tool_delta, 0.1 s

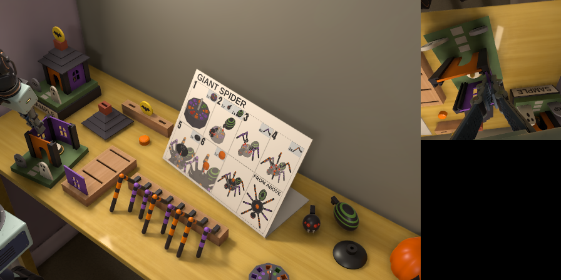R -505 1031 1164, 14 96 24, -88 1 47, 3. Base. Camera 1131, 0 68 73, 100 0 0

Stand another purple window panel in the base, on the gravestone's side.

R500500501500500500512 B500500500
